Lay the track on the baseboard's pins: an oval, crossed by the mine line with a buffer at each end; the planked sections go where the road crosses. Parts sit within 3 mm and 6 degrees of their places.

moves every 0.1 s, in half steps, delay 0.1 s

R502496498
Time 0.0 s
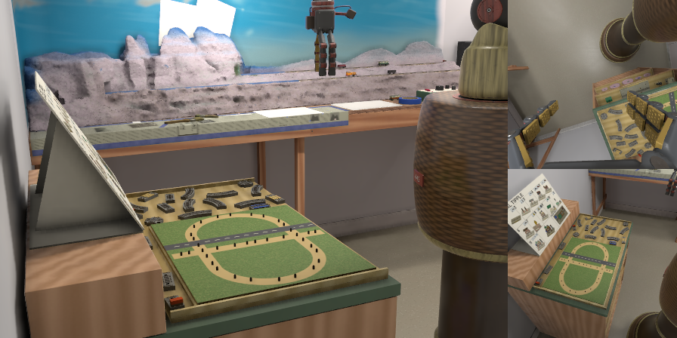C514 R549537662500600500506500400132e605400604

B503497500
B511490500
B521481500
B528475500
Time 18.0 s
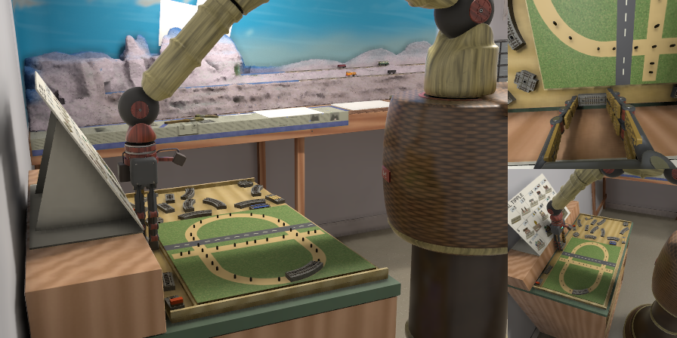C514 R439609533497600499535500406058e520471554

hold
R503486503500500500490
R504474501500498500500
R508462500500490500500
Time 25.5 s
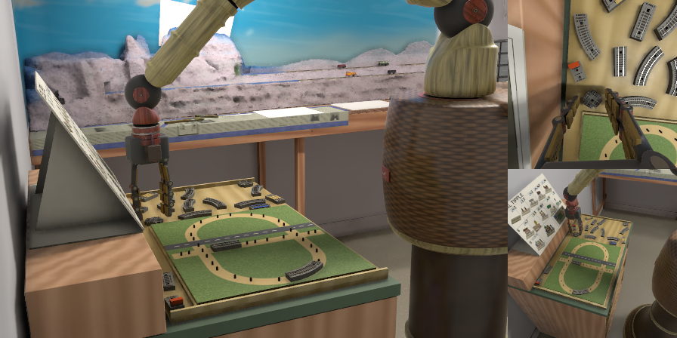C514 R438606568500600500586499551054e518467574

hold
R502502502
R502506500
R502508500500498500500
R502508502
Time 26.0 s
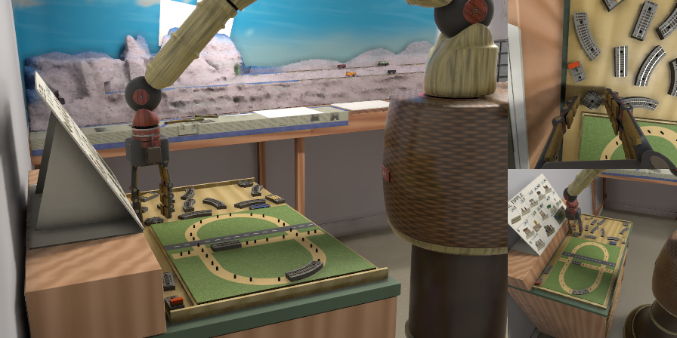C514 R437608568500600500586499551054e517469574

R502506502500500500483
R503504503
hold
hold
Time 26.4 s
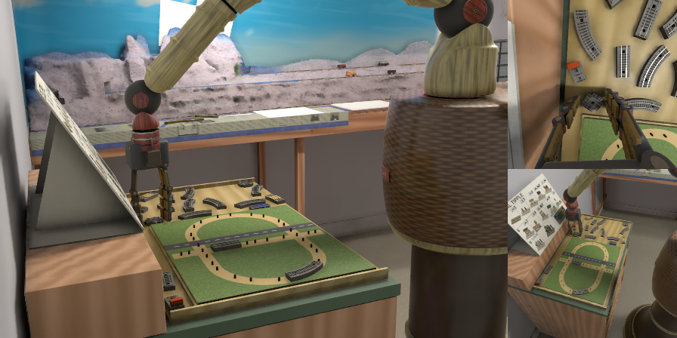C514 R437609568501600500586499551050e517470574

hold
hold
R502488500
R504474501
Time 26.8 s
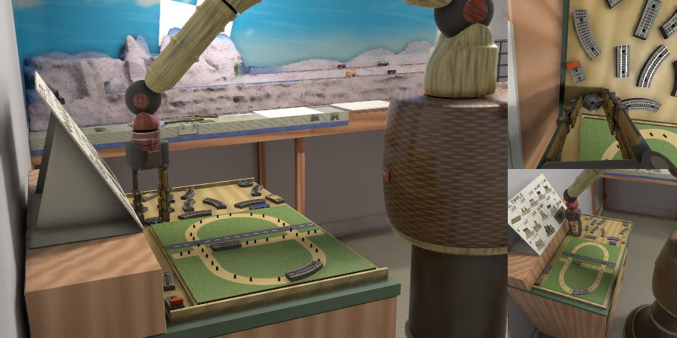C514 R438609568501600500586499551044e517470574

R517456496500506502490
R535448489500514500500
R562452479500524500500
R585466470498530498500
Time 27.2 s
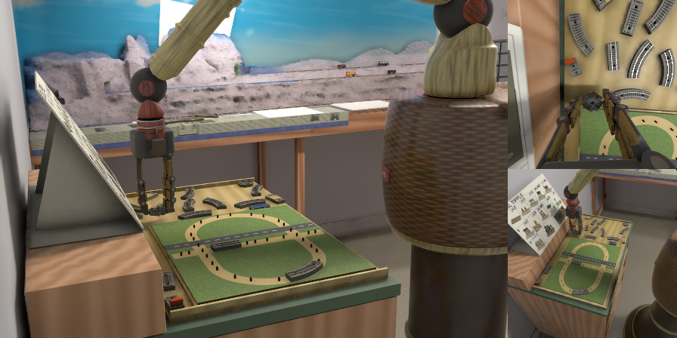C514 R444600566500600500591500542044e522458573

R600484463498534498500
R600492463500536498500
R602498463500536498500
R600498463500534498500
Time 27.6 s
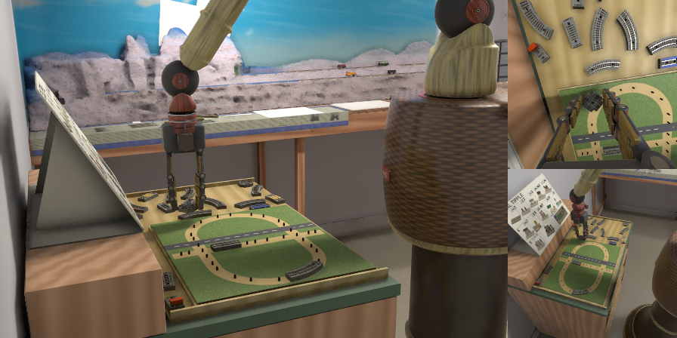C514 R465598558500600501598500518044e531446568

R600498463498534498500
R600498463498534500500
R602496463498536500500
R602496463500536498500
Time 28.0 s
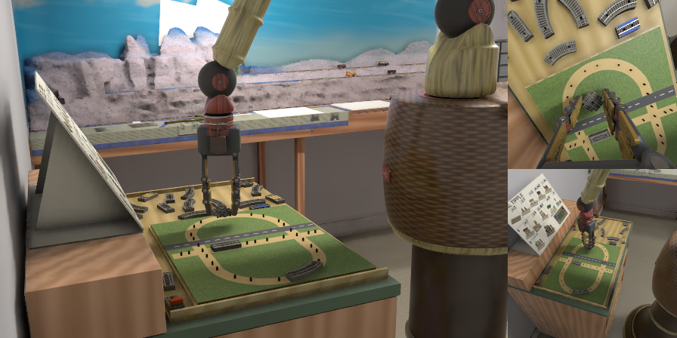C514 R486598549499600500600501493044e539438562

R600496465500534498500
R600500463498534498500
R600500463498536500500
R600500465498534498500
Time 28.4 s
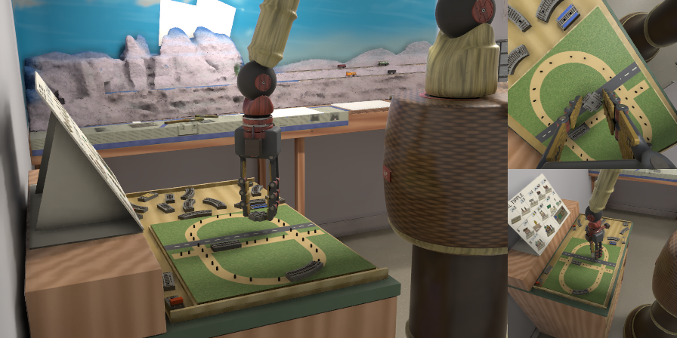C514 R507599541499600500595501467044e548433556

R587504470498530498500
R571512477498524498500
R544516485500516500500
R520516494500508500500
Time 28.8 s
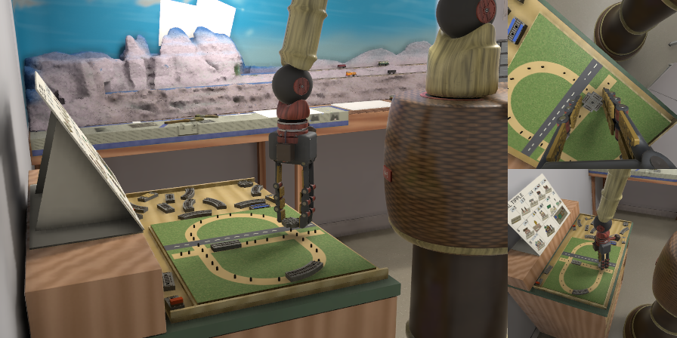C514 R521601536500600500588500452044e552432551

R506508499
hold
hold
hold
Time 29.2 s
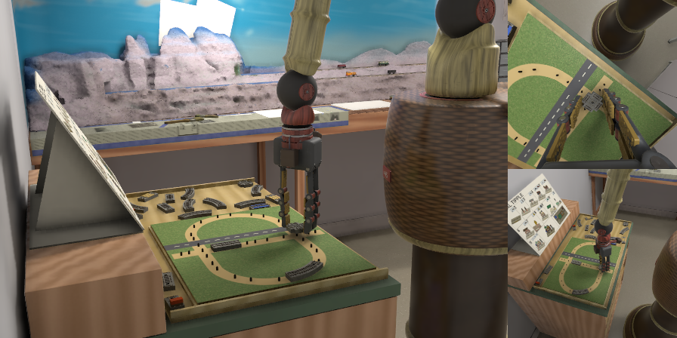C514 R522603536500600500587500450044e552433549

hold
R500498500
R500500500498500500500
R500502502
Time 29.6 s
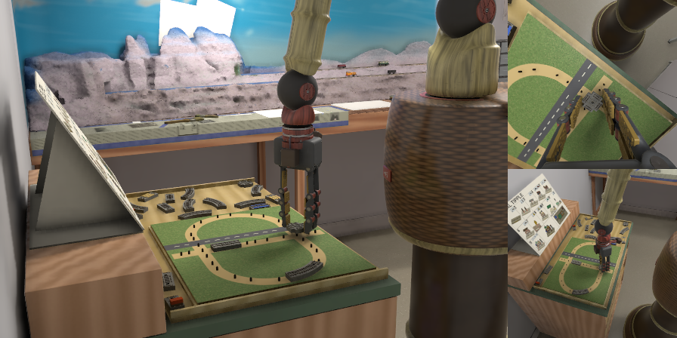C514 R522603535500600500587500450044e552433549

R502506502
R502508502
R503510503
R503508503
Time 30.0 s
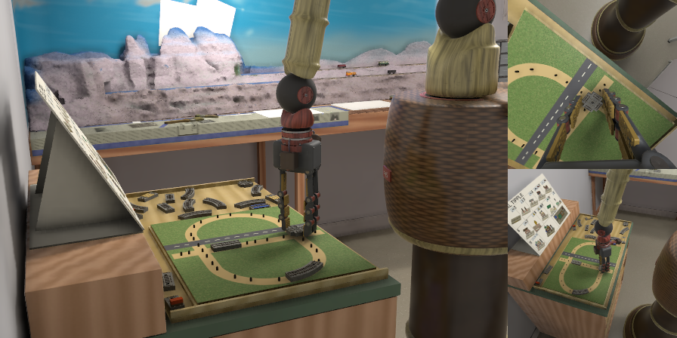C514 R522605535501600500587499450044e551435549

R503504503
R502500500
hold
hold
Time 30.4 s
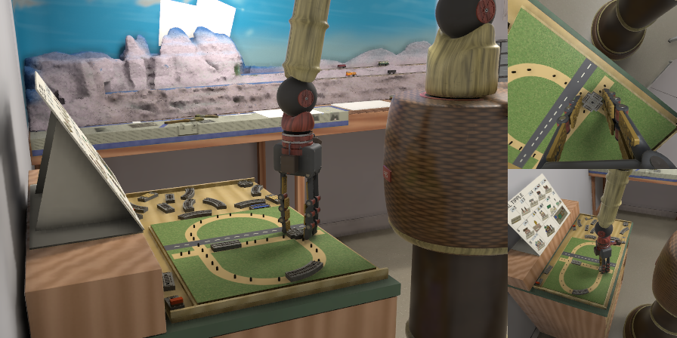C514 R522606535500600500587499450044e550436549

R502496502500500500510
R502496502500500500508
hold
hold
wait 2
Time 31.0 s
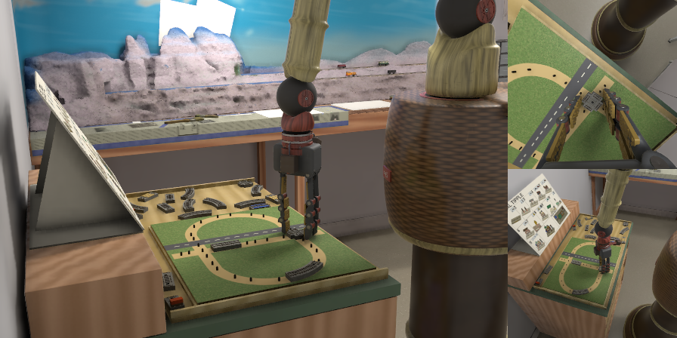C514 R522606535500600500587499450051e550436549

hold
hold
R502488502
R501476506500502500500
R495466523500508500500
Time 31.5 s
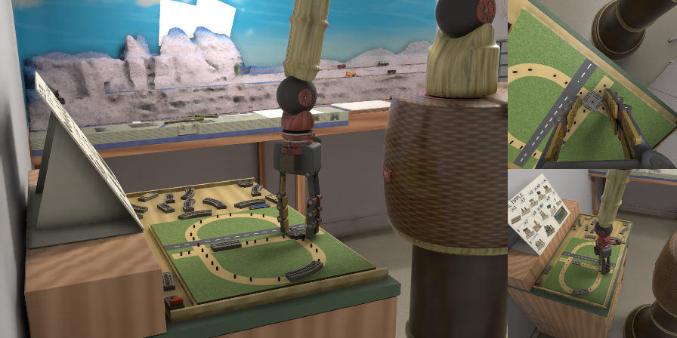C514 R522604536500600500587500450052e551434549

R486462546500516500475
R476470572500526500500
R467482591500532500500
R463492600500534500500
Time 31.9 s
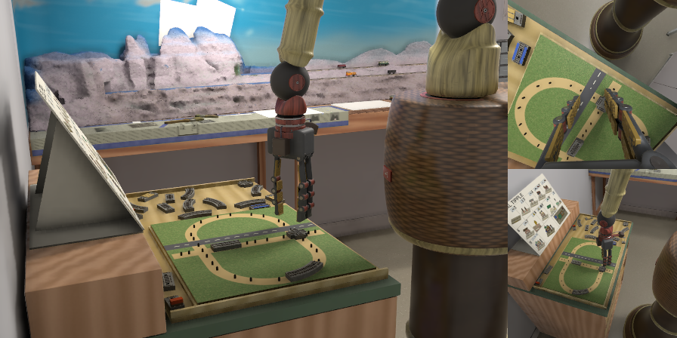C514 R517599549501600499577499436051e550430560

R461496602502534500500
R463498600502536500500
R465498601502536500500
R465500601502534500500
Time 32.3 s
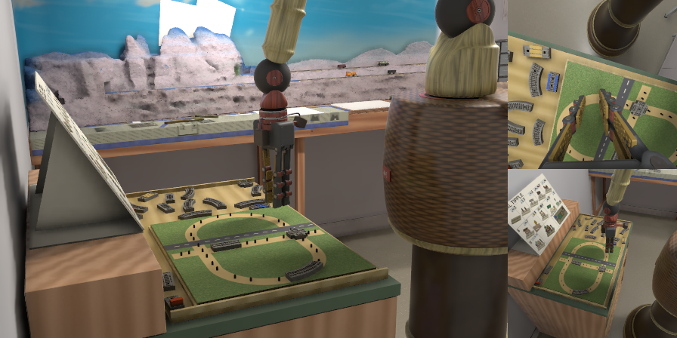C514 R509598569501600499558499419027e546431574

R466508599504532501500
R471520584504528501500
R477530565502524500500
R488528536502516502500
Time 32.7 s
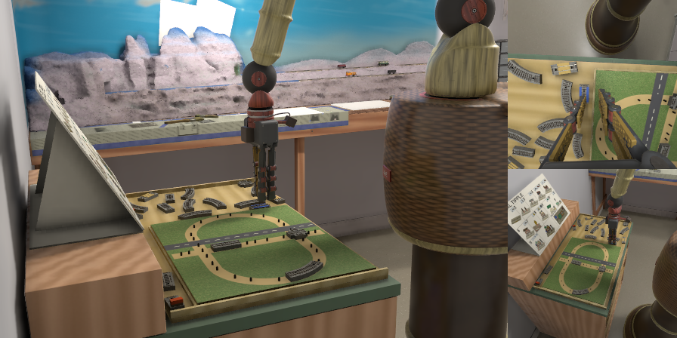C514 R503603587501600499540499408027e542436585

R495522515
R502510502
R502502498
hold
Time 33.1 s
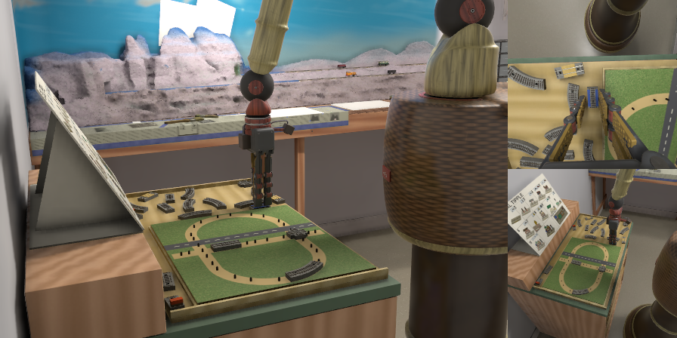C514 R502606589500600500538500407027e540438587

R502498500
hold
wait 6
R502498500
R502504500
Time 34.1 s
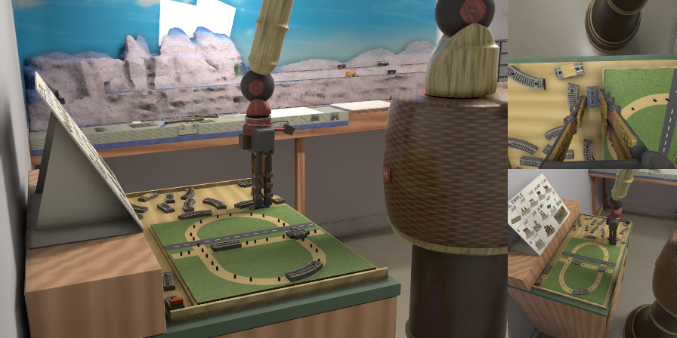C514 R502606588500600500538500407027e540438586

R502508500
R502510500
R502508500500500500488
R504506501
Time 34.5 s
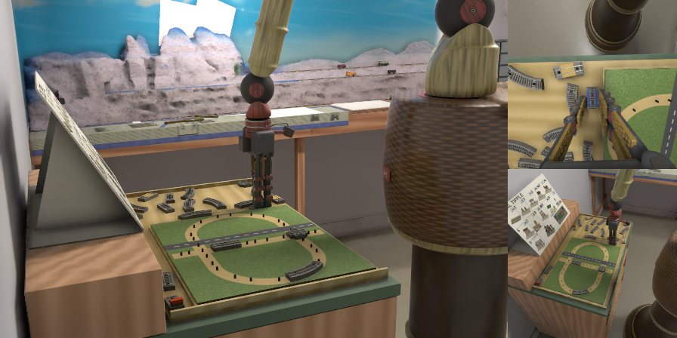C514 R502608588500600500538500407027e539440586

R504506501
R502498500500500500500
hold
hold
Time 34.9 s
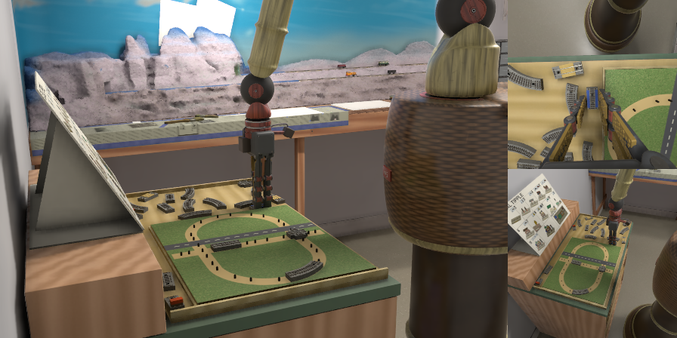C514 R501608588500600500538500407024e539440586

hold
hold
hold
R504494501500500500512
R504488501
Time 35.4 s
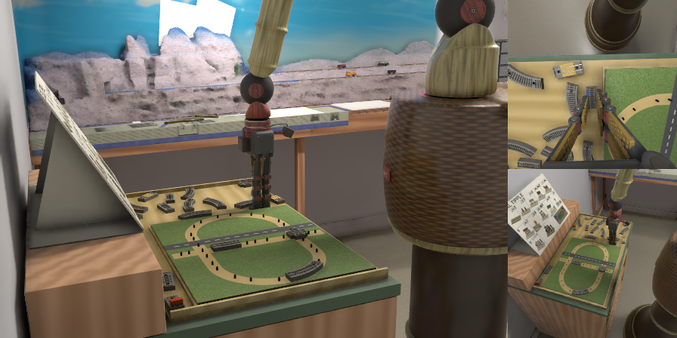C514 R501608588500600500538500407015e539440586

hold
R502492502
hold
hold
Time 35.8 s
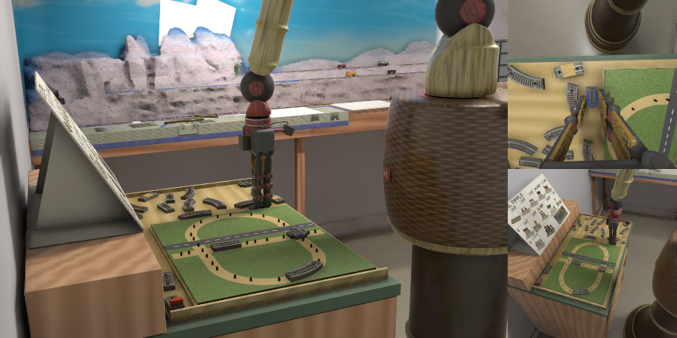C514 R502606588500600500538500407027e540439586

hold
hold
R502490500
R502480500
R502464500
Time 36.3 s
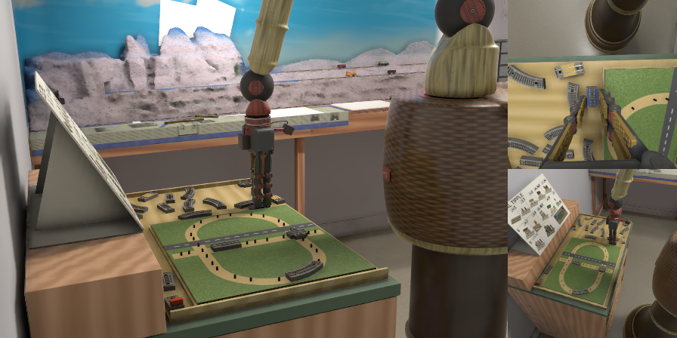C514 R501605588500600500538500407027e541437586

R502458500
R502486500
R502524500
R502538500
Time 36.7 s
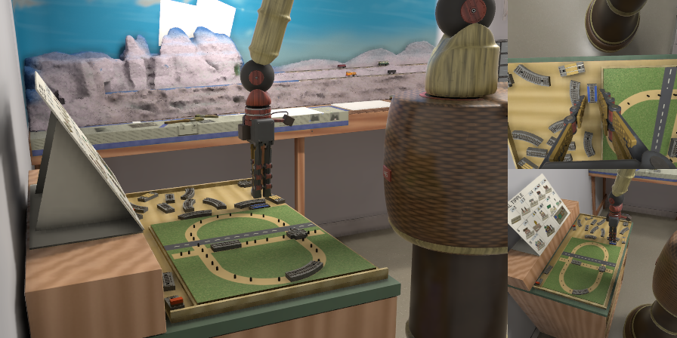C514 R502603588500600500538500407027e541436586

R500524502
R502508502
hold
hold
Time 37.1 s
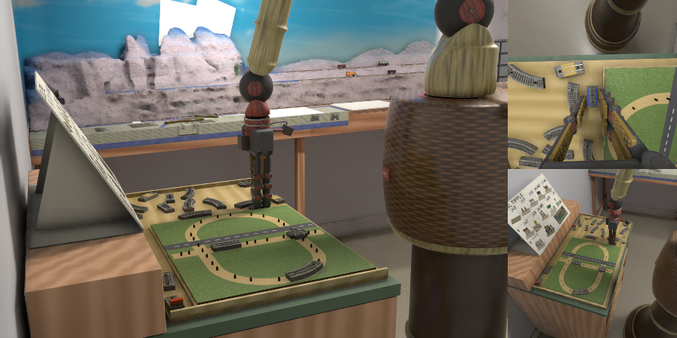C514 R501606588500600500538500407027e540439586

hold
hold
hold
hold
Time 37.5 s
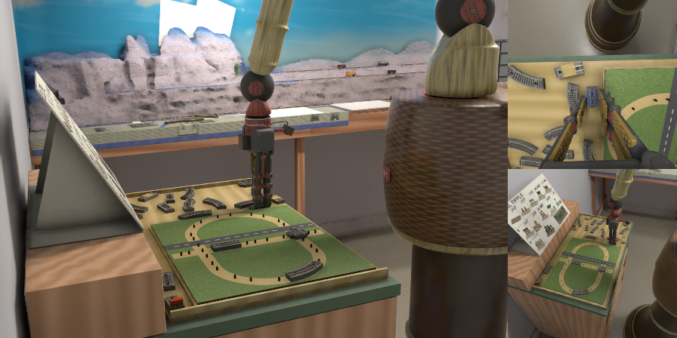C514 R501606588500600500538500407027e540439586

hold
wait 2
R502502500
R502506500
R502510500
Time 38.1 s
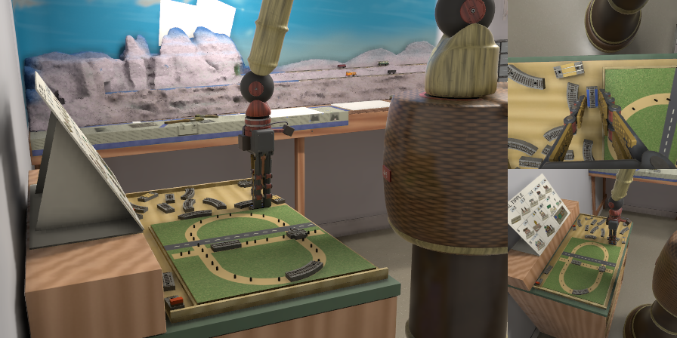C514 R501607588500600500538500407027e539439586

R502510500500500500488
R502508500
R502496500
hold
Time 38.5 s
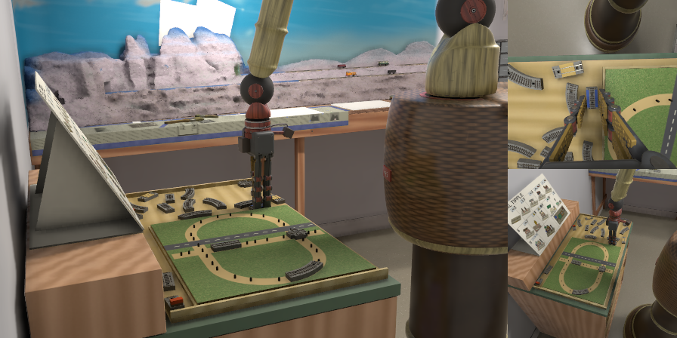C514 R501608588500600500538500407024e539440587

hold
hold
hold
hold
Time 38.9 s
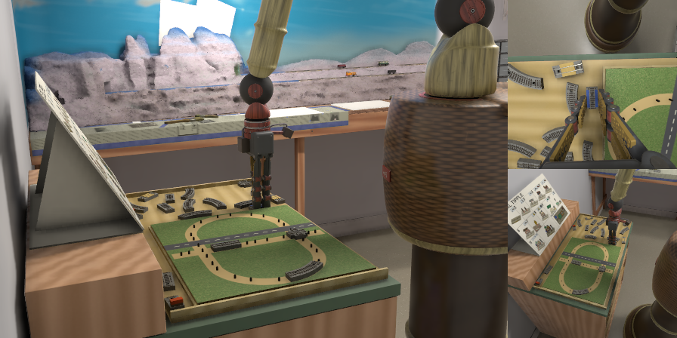C514 R501608588500600500538500407023e539440586

R504490501500500500510
R504484501500500500504
R502486502
hold
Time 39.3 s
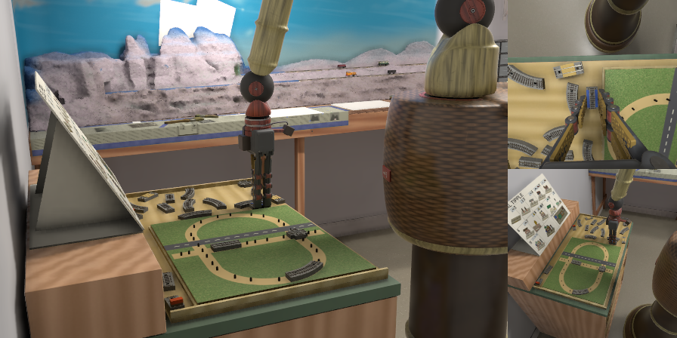C514 R502606588500600500538500407025e540438586

hold
hold
hold
hold
R502486500
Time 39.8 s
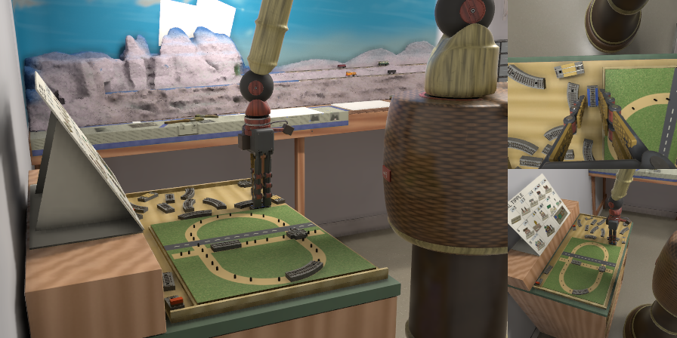C514 R501606589500600500538500407027e540439586

R502474502
R490462518500496500500
R482462535500492500505
R474488545500490500500
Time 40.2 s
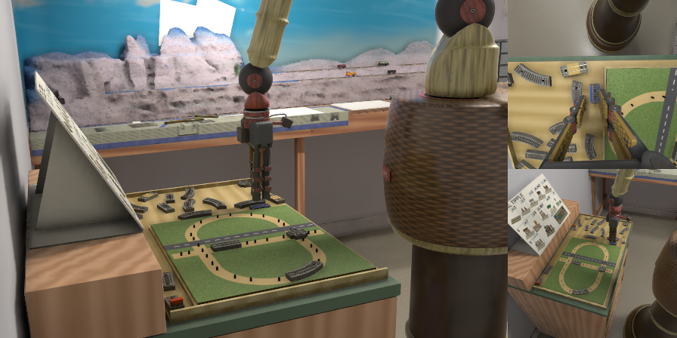C514 R499600592499600500540500408027e542434588

R474522545500490500500
R483536529
R493526511
R502512500
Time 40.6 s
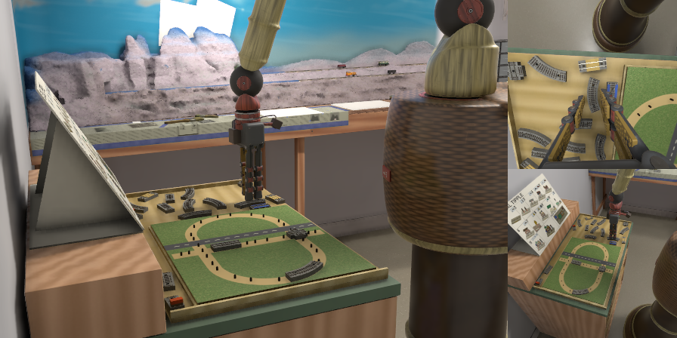C514 R495605598500600500544500410032e539439592

R504500499
hold
hold
hold
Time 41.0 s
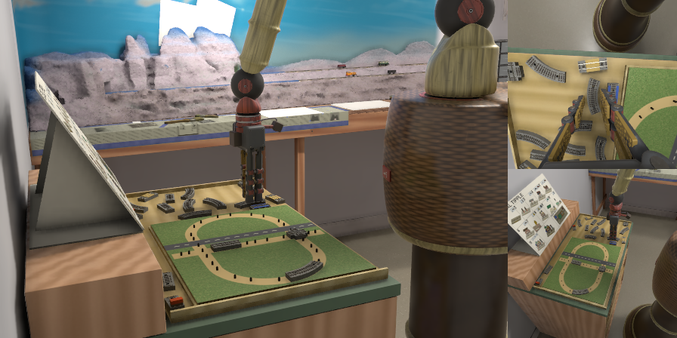C514 R496606598499600500544500410032e538440593

hold
hold
R502498498
hold
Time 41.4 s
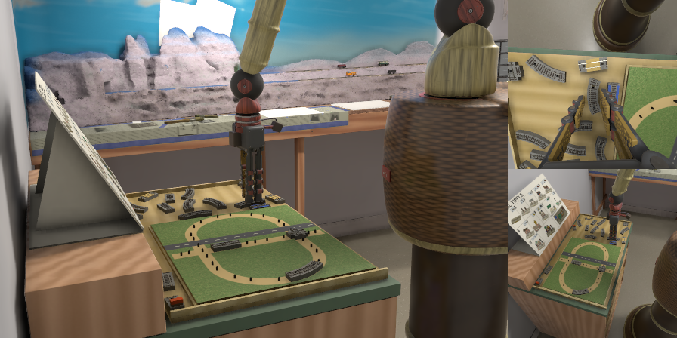C514 R495606598500600500544500410032e538440593

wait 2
R502500500
R502504500
R502508498
R502508498
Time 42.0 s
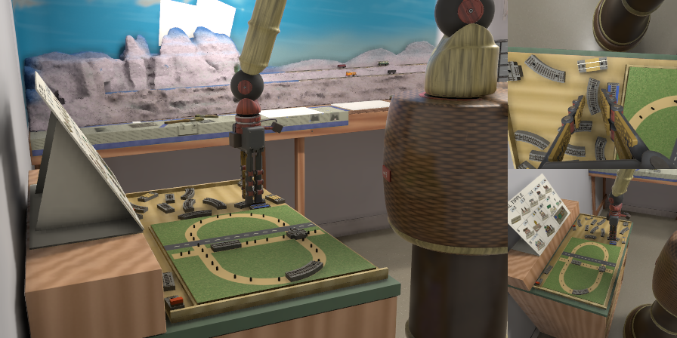C514 R495607598500600500544500410032e538441592

R502508500500500500486
R502506500
hold
R502498500
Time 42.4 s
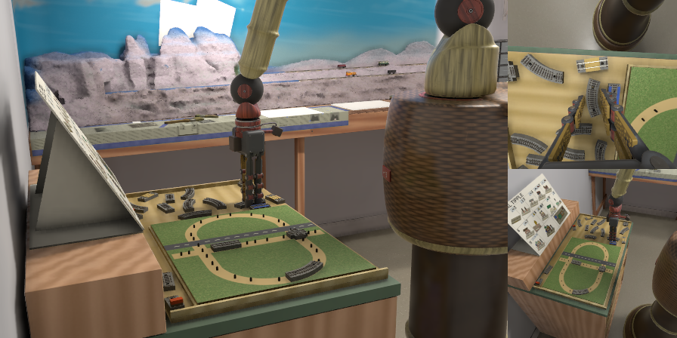C514 R495609598500600500544500410030e537443592

hold
hold
hold
R502486500
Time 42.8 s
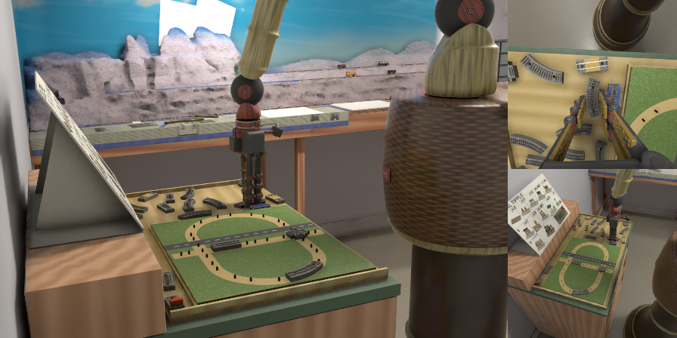C514 R495609598500600500544500410026e537443593

R502474498500500500490
R500458484500508500500
R498450465500520500500
R490454443500530500500
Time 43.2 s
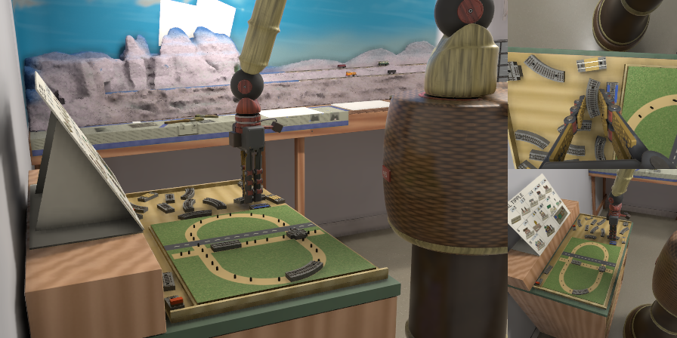C514 R495605597500600500542500409026e539439591

R488470426498534500500
R486488417498536500500
R485498419498538500500
R487506428498534500500
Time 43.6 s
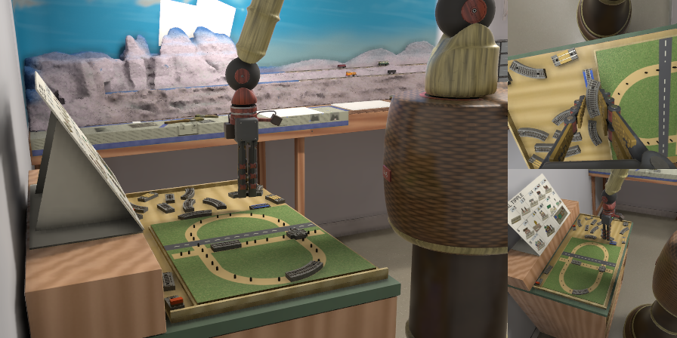C514 R492599580500600500517500401026e540436579

R489510440498528500500
R496514462500518500500
R500514484500510502500
R501508496498504502500
